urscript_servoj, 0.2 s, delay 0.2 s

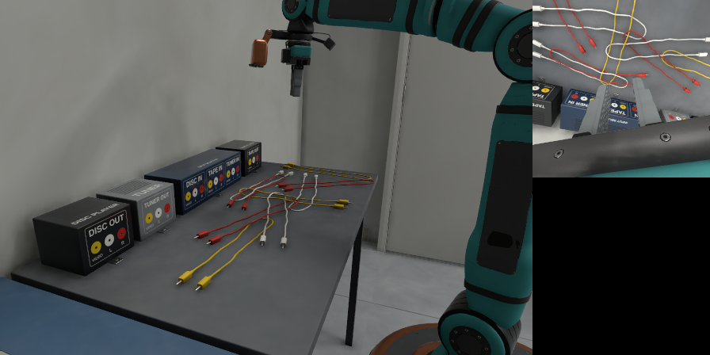R joints 30 -4 87 2 96 -50, 540 -261 1130, 5 2 -100, -36 93 0, 28. Camera 361 769 1198, 24 -93 -29, -97 -25 1
servoj([0.5150, -0.0772, 1.5116, 0.0389, 1.6742, -0.8793])
rq_move(191)

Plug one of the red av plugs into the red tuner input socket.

servoj([0.3905, 0.0500, 1.6779, 0.1740, 1.4086, -1.6095])
